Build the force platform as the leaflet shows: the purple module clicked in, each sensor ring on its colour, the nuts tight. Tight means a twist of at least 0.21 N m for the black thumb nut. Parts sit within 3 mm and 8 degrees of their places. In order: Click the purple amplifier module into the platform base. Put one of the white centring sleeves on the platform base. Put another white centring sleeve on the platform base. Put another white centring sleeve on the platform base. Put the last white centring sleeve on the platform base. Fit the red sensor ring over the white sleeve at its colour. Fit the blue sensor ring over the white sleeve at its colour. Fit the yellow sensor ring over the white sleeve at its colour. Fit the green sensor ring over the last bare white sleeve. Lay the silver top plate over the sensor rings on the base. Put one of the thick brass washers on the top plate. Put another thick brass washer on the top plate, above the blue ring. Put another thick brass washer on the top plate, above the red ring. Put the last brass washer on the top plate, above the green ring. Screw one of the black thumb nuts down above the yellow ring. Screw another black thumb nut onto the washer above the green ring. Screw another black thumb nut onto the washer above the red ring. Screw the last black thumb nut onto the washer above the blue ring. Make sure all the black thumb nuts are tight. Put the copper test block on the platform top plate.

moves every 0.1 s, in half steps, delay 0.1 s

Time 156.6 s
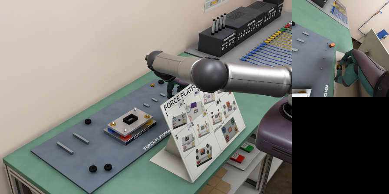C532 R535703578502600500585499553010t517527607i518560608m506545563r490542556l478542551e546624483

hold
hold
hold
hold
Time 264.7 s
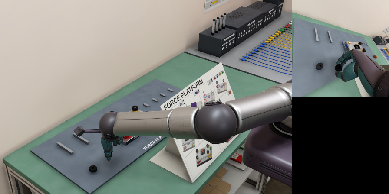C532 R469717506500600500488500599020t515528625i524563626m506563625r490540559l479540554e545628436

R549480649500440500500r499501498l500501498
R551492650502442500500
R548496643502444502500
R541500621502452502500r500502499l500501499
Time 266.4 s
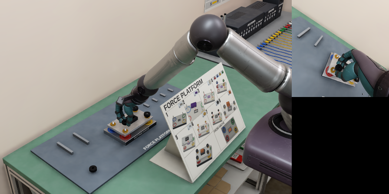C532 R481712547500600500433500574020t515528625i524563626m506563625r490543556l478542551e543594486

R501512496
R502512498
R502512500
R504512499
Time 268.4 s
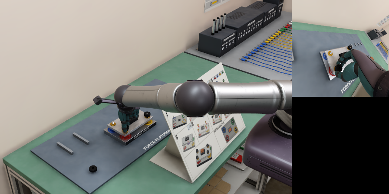C532 R481718547500600498504502600020t514527625i524562626m506563625r490543556l478542551e534628458

R504498499502636498500
R504498499502636498500e468564636
R504498501500614498500t505517495m499492497
R504498501500574498500
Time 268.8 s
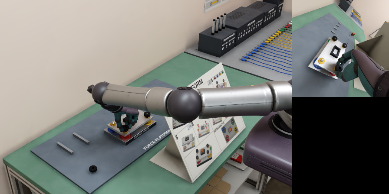C532 R481718547499600500576501565020t513528624i524562626m506564626r490543556l478542551e529641470

hold
hold
hold
R504498501
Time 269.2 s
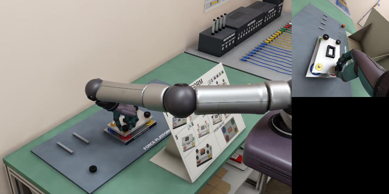C532 R481718547500600500589500546020t514528624i524563626m505563625r490543556l478542551e528644481

hold
R507498507t502508498i499495499m500496499
R516498516t500501500i500501500m500501500
R521498523t500498500i500502500m500503500
R524498527t501498500i500505500m500505500
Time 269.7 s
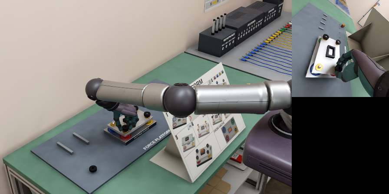C532 R482718547500600500589500546022t514526625i524562626m505563625r490543556l478542551e528644481

R524498525t502496499i500511500m500509500r500499502l500499501
R519500522i500509500r500496504l501498505
R517500518t503504499i500505500m501505500r500499505l500499504
R514500514t503509499r500499503l501498504
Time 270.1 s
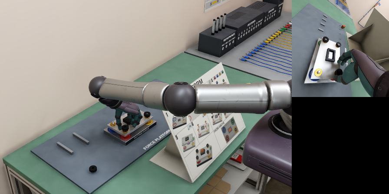C532 R484718550499600500589501546044t514512625i524572626m505571625r490542557l478541552e528643481

R516498512t502511499r500501505l501499504
R518498512t500513499l501499504
R521498509t499513499
R521498505t497513498r500500502
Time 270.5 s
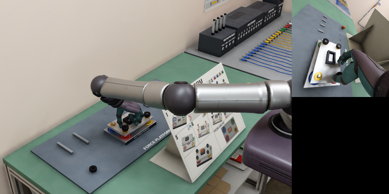C532 R485718553499600500589501546043t519515625i524573626m506573625r490541563l479539558e528643482

R520500501t496509498l500500501
R518500498t495506499
R518500496t494502500r500499501
R515500494t495498501
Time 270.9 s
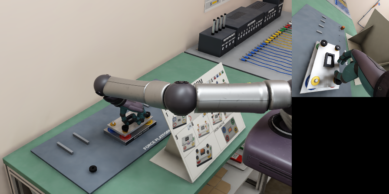C532 R488718553500600500589500545030t518528623i524573626m506573625r490541565l479539559e528642480

R515500492t495496501
R512500488t496494501
R510500486t497493501
R508500485t497491501
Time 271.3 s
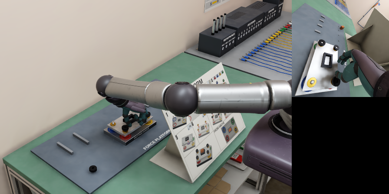C532 R490718553500600500589500545030t515528623i524573626m506573625r490540566l479539560e528642478

R506500485t497490501
R504500483t497489501
R500500482t497488501
R496500482t497487501
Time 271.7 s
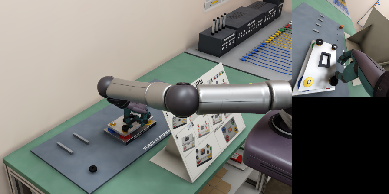C532 R491718551500600500589500545031t515527624i524573626m506573625r490540566l479539560e528641476

R494500483t498485501
R490500483t499484501
R488500486t501483501
R486500488t503483501
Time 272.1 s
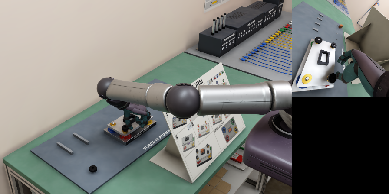C532 R491718548500600500589500545033t510525623i524573626m506573625r490540566l479539560e529641474

R487500494t506487501
R488498498t507493501
R490498501t506500501
R490498501t505504500
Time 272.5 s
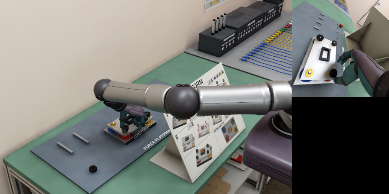C532 R488718547500600500589500546050t513508624i524573626m506573625r490540566l479539560e528641475

R490498503t505507500
R491498505t504509500
R491498509t503509500
R493498511t503510500
